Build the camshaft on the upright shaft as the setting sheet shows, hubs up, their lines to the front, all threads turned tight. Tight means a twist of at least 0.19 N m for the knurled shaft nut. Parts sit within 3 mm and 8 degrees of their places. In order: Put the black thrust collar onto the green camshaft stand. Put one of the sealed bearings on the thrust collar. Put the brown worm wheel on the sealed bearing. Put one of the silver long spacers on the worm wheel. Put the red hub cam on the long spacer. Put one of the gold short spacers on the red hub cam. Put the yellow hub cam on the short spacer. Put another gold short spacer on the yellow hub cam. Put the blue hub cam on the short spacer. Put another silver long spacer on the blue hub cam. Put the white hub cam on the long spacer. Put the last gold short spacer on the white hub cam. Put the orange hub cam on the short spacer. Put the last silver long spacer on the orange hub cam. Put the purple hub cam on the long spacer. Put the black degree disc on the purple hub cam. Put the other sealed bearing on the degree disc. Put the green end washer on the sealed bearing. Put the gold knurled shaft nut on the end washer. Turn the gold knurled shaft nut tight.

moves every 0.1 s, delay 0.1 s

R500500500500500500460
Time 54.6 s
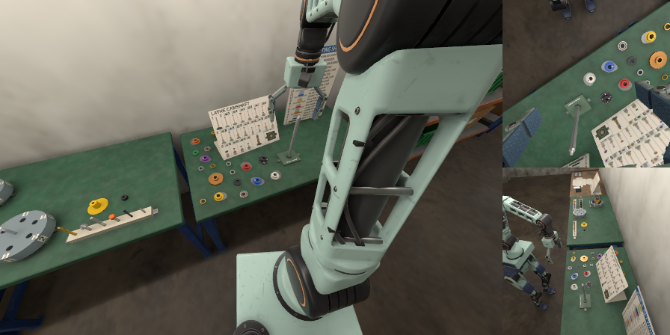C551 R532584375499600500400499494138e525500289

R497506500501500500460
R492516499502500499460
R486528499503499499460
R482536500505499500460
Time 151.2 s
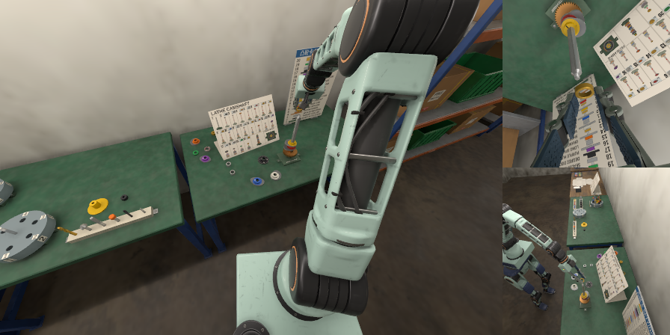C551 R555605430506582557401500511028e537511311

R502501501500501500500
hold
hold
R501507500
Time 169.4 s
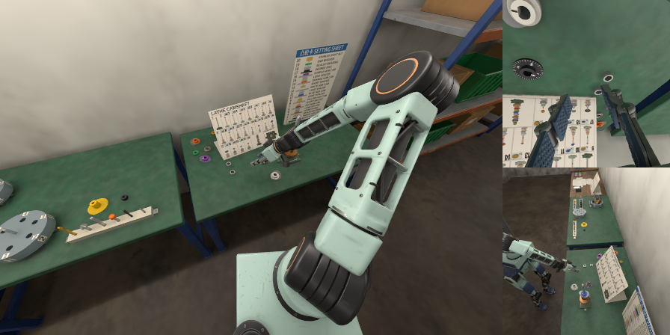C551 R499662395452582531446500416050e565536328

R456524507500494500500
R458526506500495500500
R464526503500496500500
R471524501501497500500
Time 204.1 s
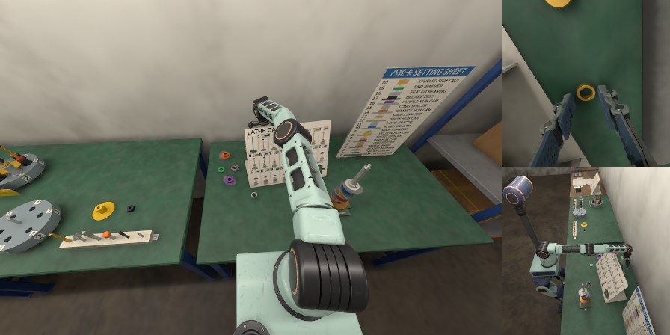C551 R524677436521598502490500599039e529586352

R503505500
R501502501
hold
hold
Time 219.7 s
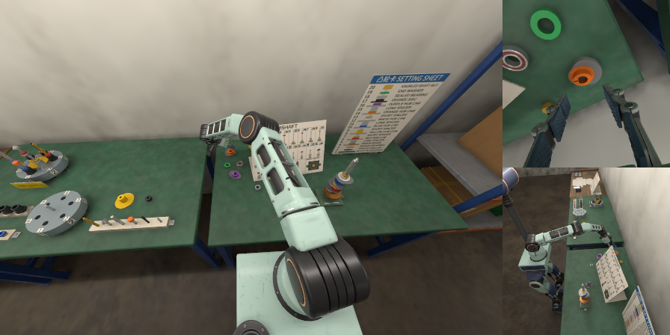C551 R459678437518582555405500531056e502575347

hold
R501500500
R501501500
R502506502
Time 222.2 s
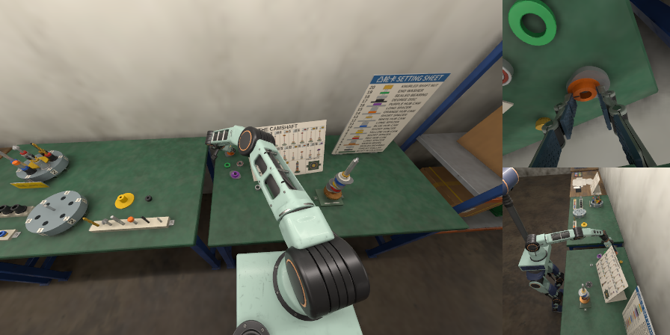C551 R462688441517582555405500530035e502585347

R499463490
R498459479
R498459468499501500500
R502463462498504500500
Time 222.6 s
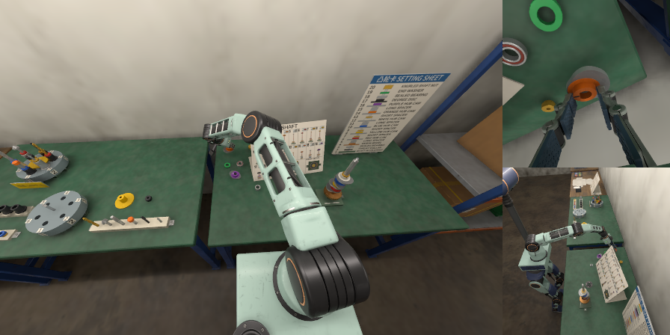C551 R462671433517582555405500531035e506566347

R505466459498506500500
R509468458498507500500
R514470458498508501500
R518471459498508501500
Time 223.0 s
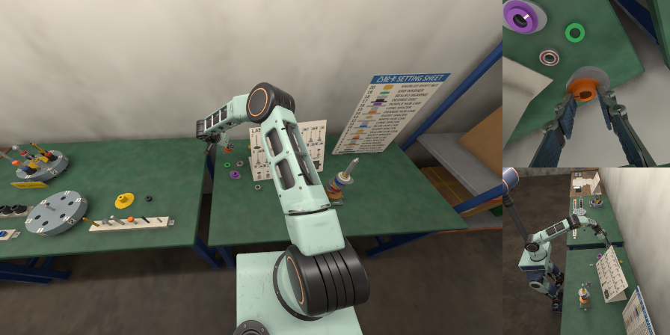C551 R466658415521583551408499539035e511547341

R522471460498508500500
R527472463497509500500
R531473465497510500500
R534473469498510501500
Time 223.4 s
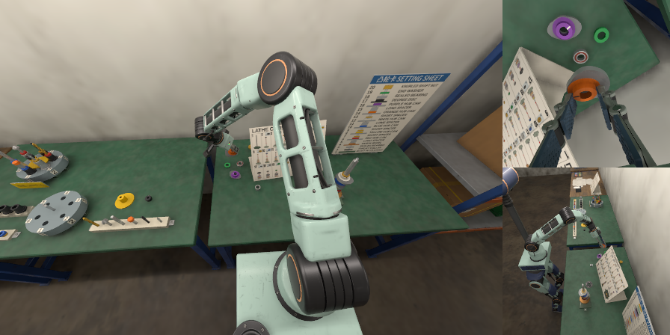C551 R477646399526585546414500550035e518531333

R537473471498510501500
R539474474498511500500
R541475477499511500500
R543476480499511500500
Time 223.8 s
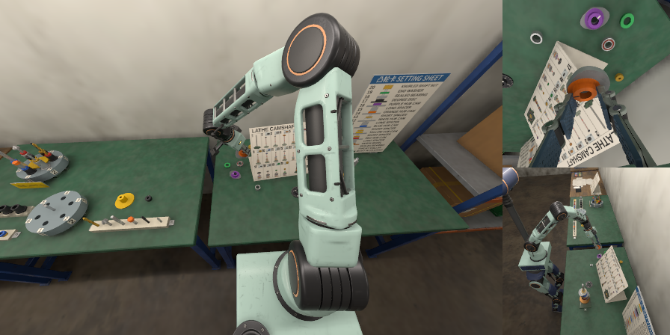C551 R494635387532586540422499563035e527518321

R545476482499511500500
R546477484499511500500
R547477486500511499500
R548477489500511499500
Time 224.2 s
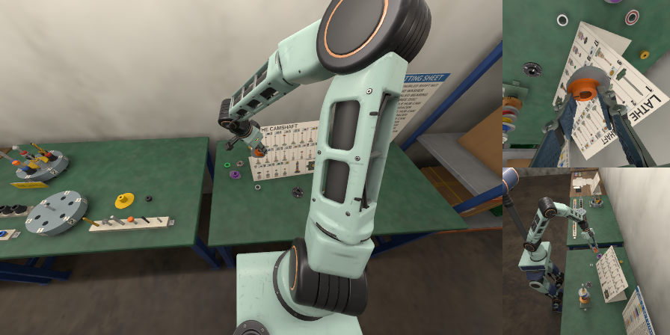C551 R511626381536586535432499573035e534509308

R548477490500511499500
R549478491500511498500
R549479492501511498500
R550480493501511498500
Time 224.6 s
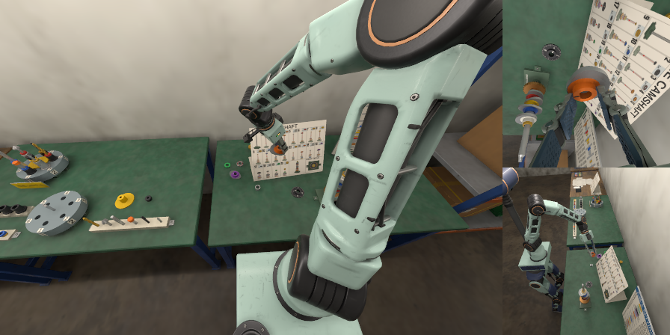C551 R532617377543586529444500583035e537503295

R550480493501510498500
R549480494501510498500
R550480494501510498500
R551481493500510498500
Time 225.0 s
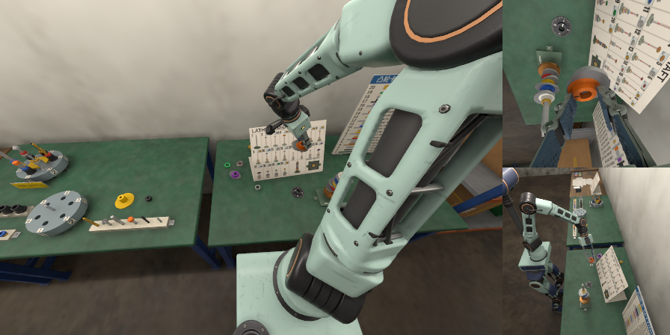C551 R554609374548584523457500591035e539500287

R551482493500509498500
R550484492501508498500
R549486490501508498500
R549488486500508498500
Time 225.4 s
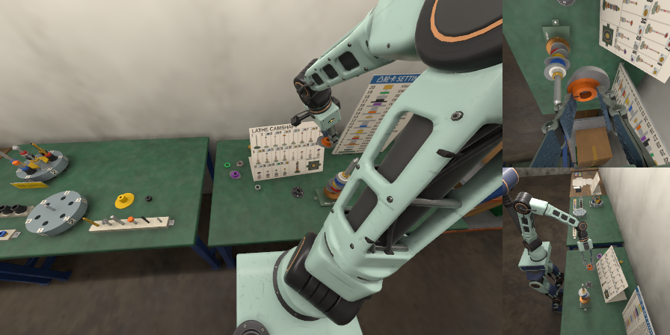C551 R578601371553583516471500596035e540499283

R548492483500507498500
R542497482501506498500
R535502482500505499500
R524505487500503499500
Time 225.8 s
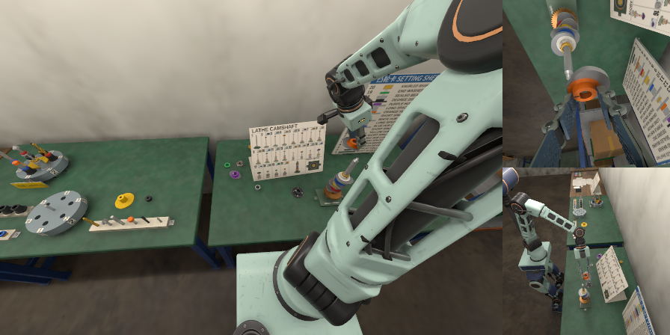C551 R597600363556582511480500598035e542499281

R515505491500502499500
R506503495
hold
hold
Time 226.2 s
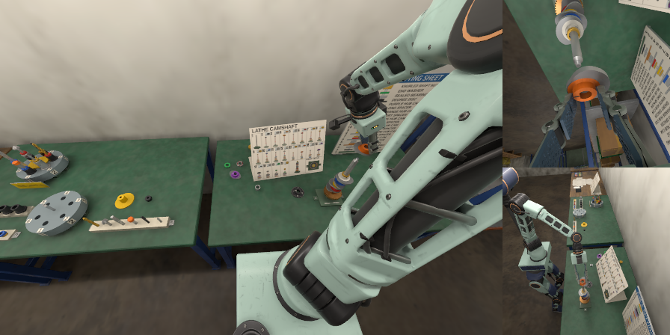C551 R601601361557582510482500598035e543499281

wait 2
R500499500
R500499501
hold
R499499500
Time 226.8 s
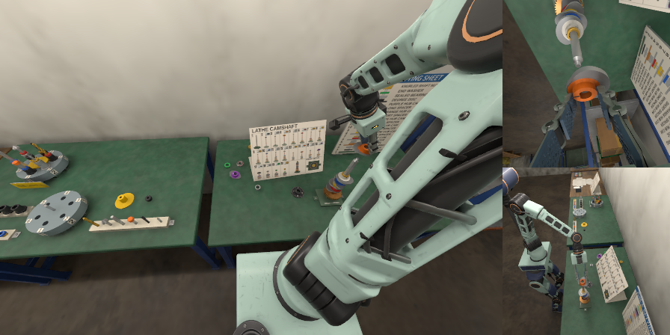C551 R601601361557582510482500598035e543499281

hold
hold
R496509498
R493519497
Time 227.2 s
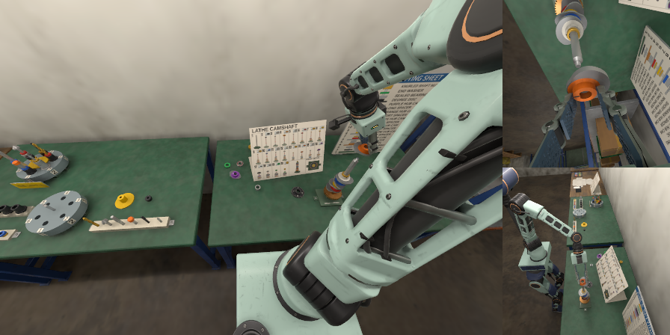C551 R600604361557582510482500598035e543499281

R494522498
R497521499
R499517500
R500513500
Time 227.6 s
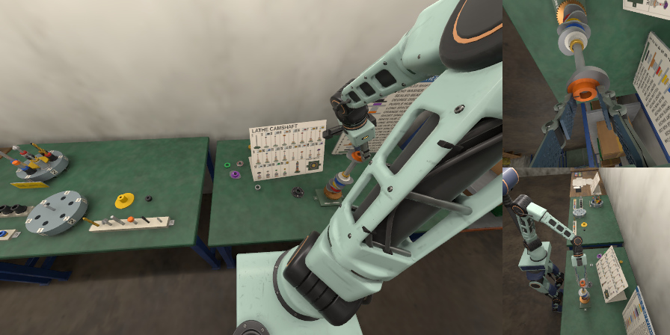C551 R599613360557582510482500598035e546501285

R500509500
R500506500
R499506500
R499506500
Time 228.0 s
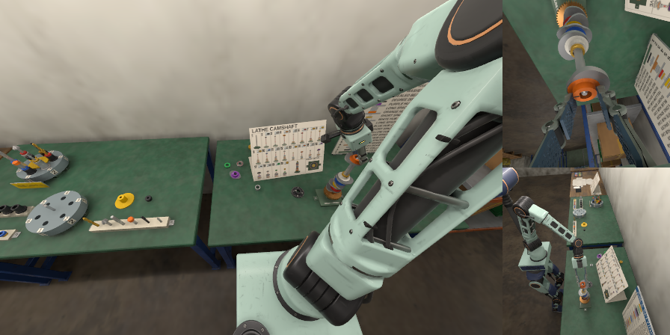C551 R599616360557582510482500598035e547502288

R499504500
hold
hold
hold
R499509501
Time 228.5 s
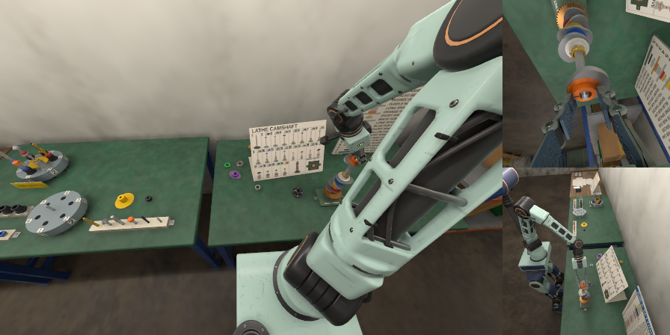C551 R599617360557582510482500598035e548502288

R500520501
R500531501500500501500e516510518
R500536501e518513521
R500531501
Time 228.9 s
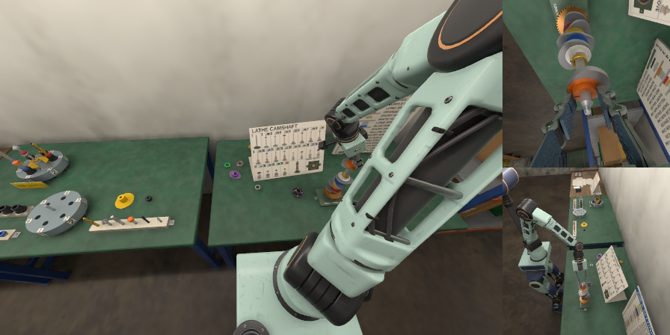C551 R599627360556582510482501598035e554506296

R499522501501500500500
R499512501
R500507501
R500504501
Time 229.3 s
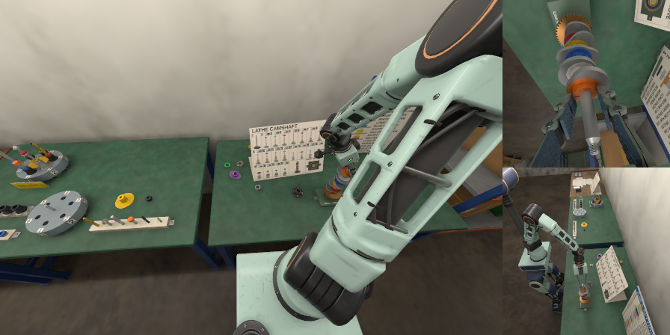C551 R599636360557582510483500598035e556509300

R500502501500500500521
hold
hold
hold
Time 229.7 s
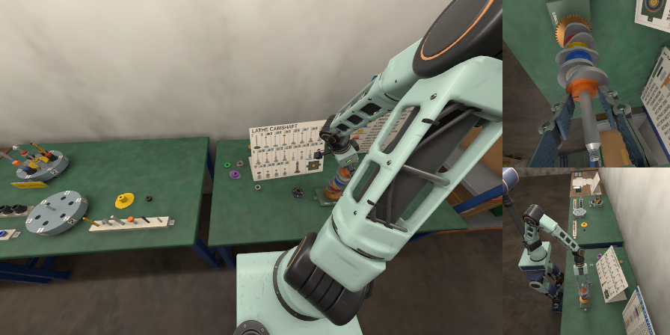C551 R599636361557582510483500598054e556509301

hold
hold
R494491499
R487482497
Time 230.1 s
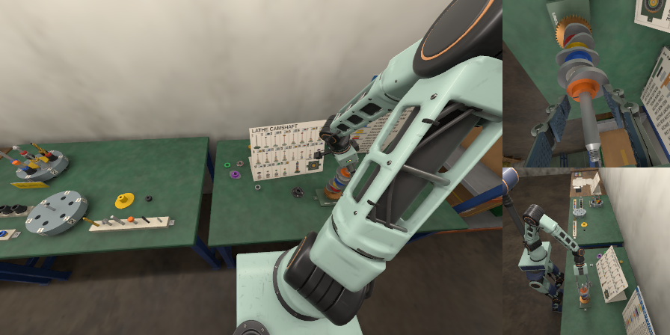C551 R598635360556582510483500598056e555508299

R478477496
R470478497500500500494
R460489498
R452501498500500501500
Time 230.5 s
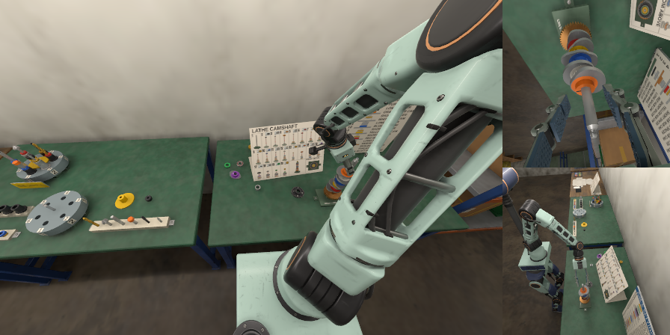C551 R588627359557582511482500598052e547504294

R449508500499497501500
R450509501499493501500
R449510503499490502500
R449509504500488502500
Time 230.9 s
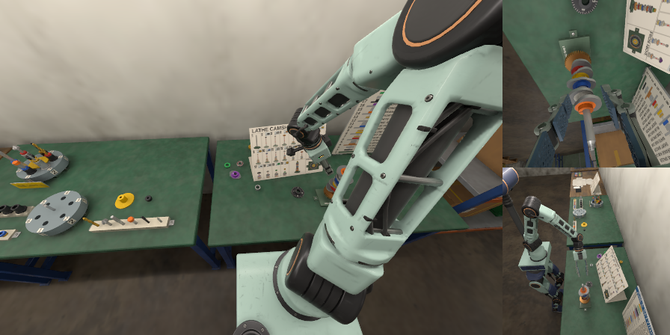C551 R563630359554583515473500596050e542504297

R449509505500486502500
R449509506499485502500
R449511507499484501500e494506513
R450514508500483501500e494508518
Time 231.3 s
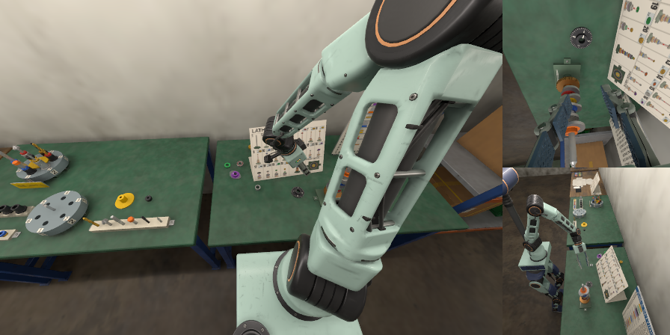C551 R541634362549584526453500588050e538505301

R453518509500483501500
R454523509500483501500
R458530508501483500500
R462534506501482500500
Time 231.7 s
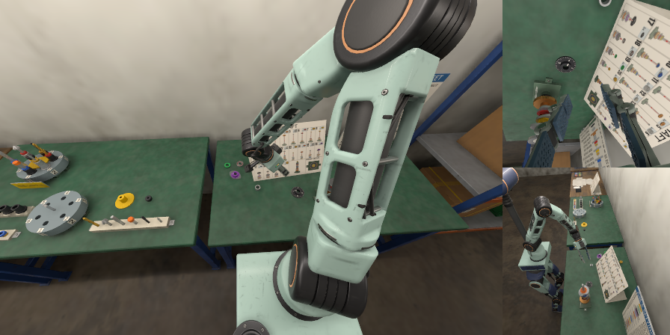C551 R524642365542584536434500576050e533512313

R466539504501483500500
R469541503501484500500
R473543503501485500500e488537536
R476544502501486500500e489541535
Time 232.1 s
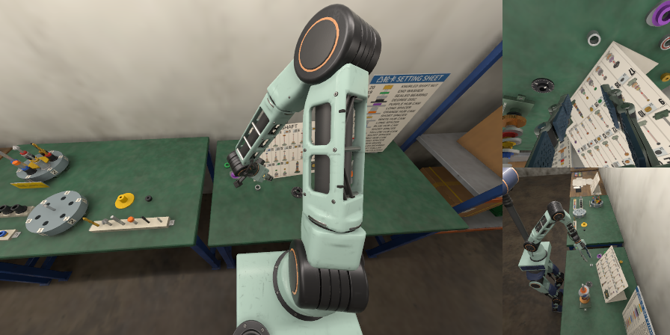C551 R509659367533583546418501557050e526526329

R481541502501488501500
R486535502501491501500
R491526502501494500500
R496517502500496500500
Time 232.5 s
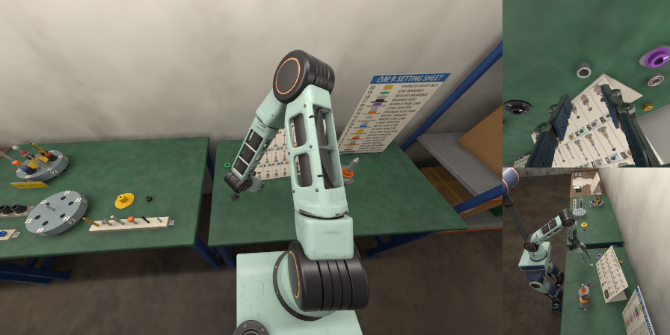C551 R502676367525582552410500544050e521540339

R498508501
hold
hold
R503506502
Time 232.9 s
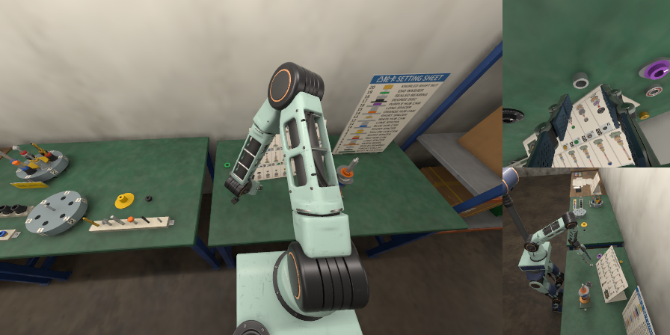C551 R501679368524582552409500541050e521542340

R506513504
R508520508
R508523510e506522511
R507521508e507521510
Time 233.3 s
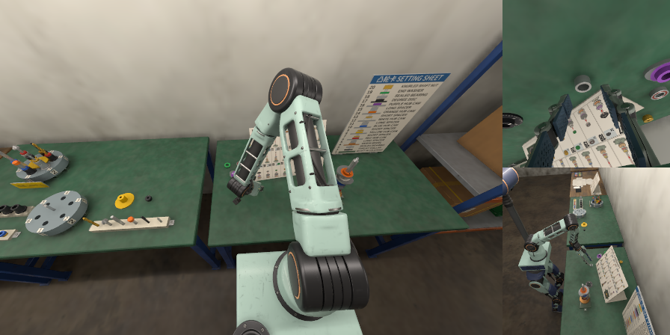C551 R504687371524582552409500542050e522549344

R505515506
R502509504
R501505503
hold
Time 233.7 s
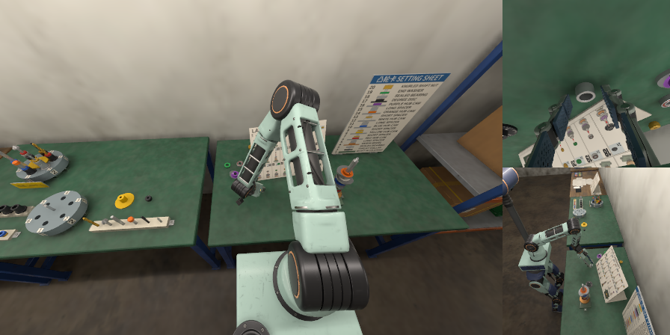C551 R505692373524582552409500541050e523554346

hold
R500500500500500500460
R500500500500500500460
R500500500500500500460
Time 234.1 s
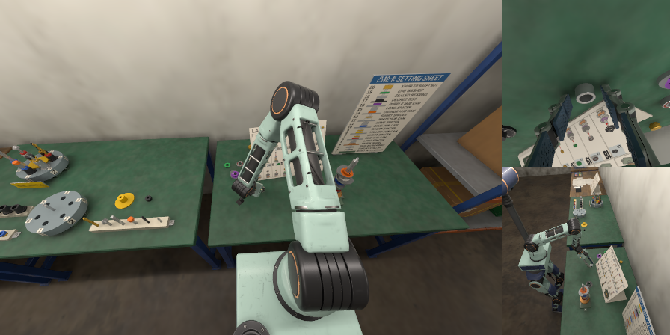C551 R505692373524582552409500541043e523554346

R500500500500500500462
hold
hold
hold
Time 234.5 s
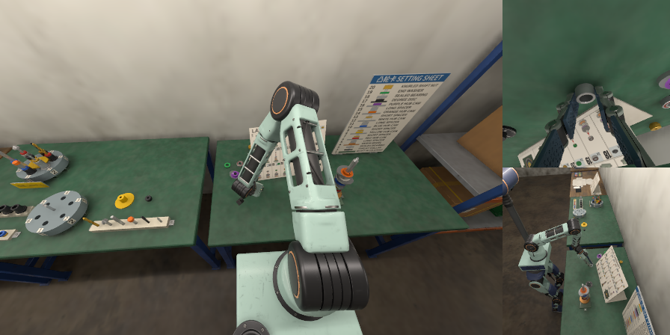C551 R505692373524582552409500541029e523554346

hold
R500492500
R501484500
R508476501500502500500
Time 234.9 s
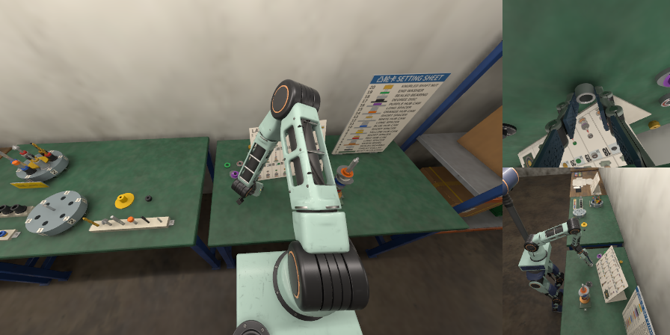C551 R506687373524582552409500542029e524551345

R517471503500504500500
R527465503500508500500
R532461503500511500500e518462477
R532458502501514499500e515462474
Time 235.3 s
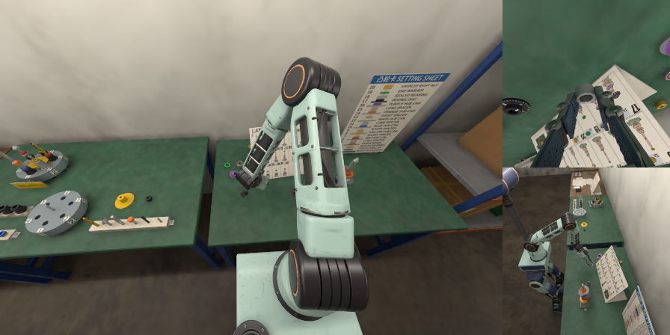C551 R516674374529582549414499551029e530536337

R531456501501516499500e510463471
R530456501501517499500e507465469
R530455500500518499500e506467467
R530455499500519499500e506471468
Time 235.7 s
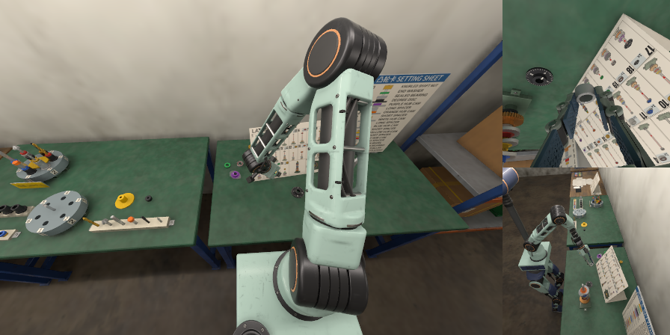C551 R529655374541581542429499571029e534520323

R530456499500519498500e506475469
R530457498500518498500
R531457497500517499500
R532457496500517499500
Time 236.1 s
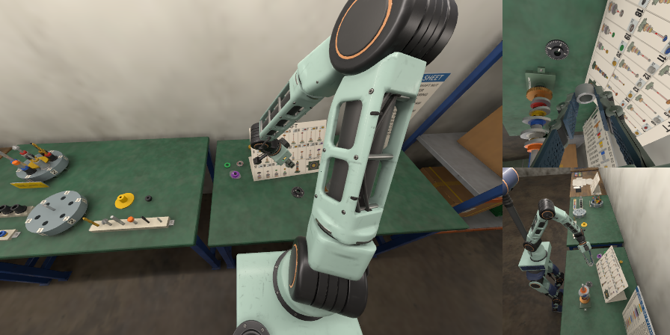C551 R544633373552581528453500588029e537509309

R533458495500516500500
R534459494500514500500
R535460493500512499500
R537463491499508499500
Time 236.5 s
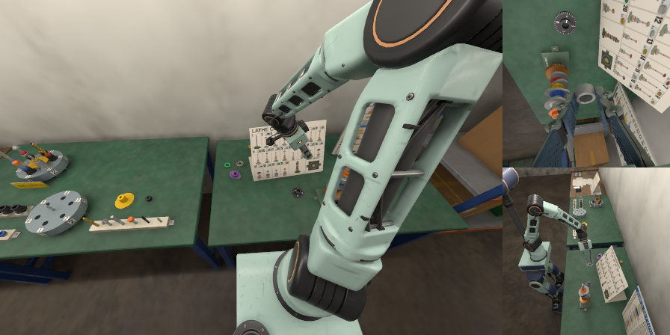C551 R558616370556581517471499596029e538503295

R539467490499504500500
R542470489
R544475488500500500500
R548483487
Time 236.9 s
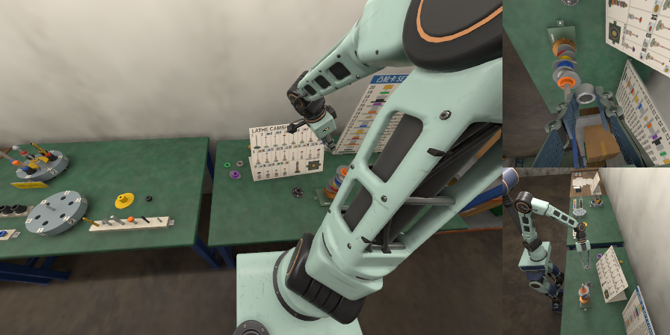C551 R577604365555582516473500596029e537499282

R549491486
R544499488
R536504490
R526506494
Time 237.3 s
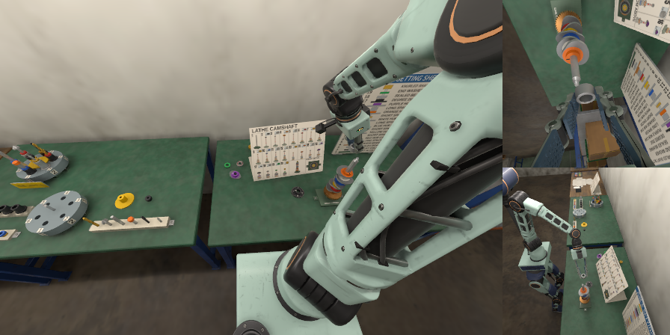C551 R595604361555582516473500596029e538498278

R517506497
R508504498
R502501499
hold
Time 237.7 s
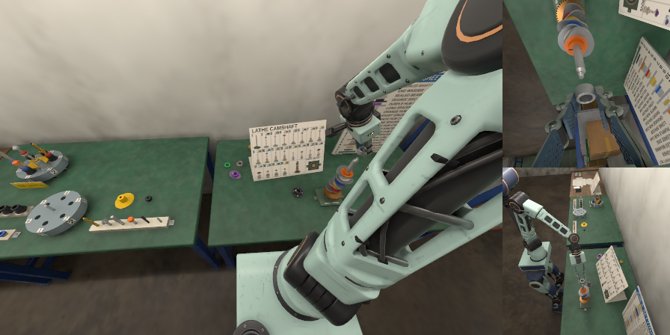C551 R598605360556582516473500596029e540498279

hold
R500507500499500501500
R501515500
R501518500
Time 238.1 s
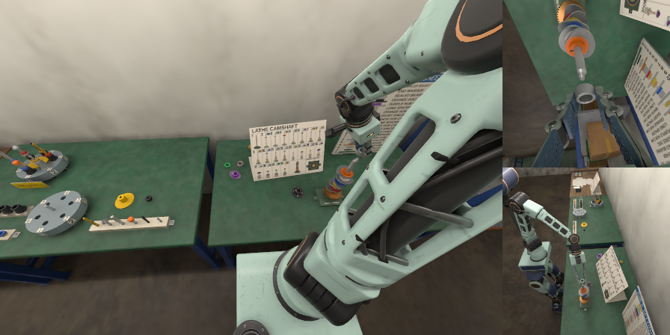C551 R598609360555582515473500596029e541499281

R500517500
R499514500
R500512500
R500511500
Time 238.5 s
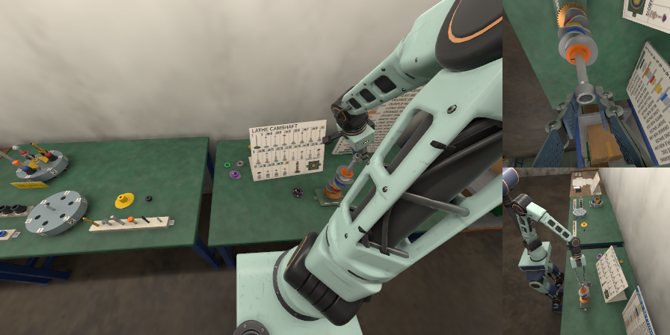C551 R598615360555582515473500596029e544500285

R500511500
R499515500
R498521500
R498523501
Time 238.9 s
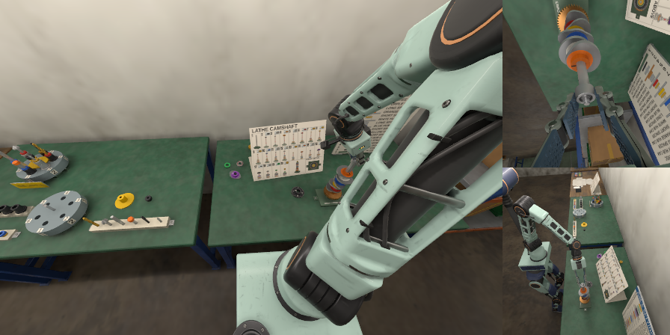C551 R598621360556582515473501596029e546502289

R498524501501500501500
R498522500
R498519500e510507511
R498513501
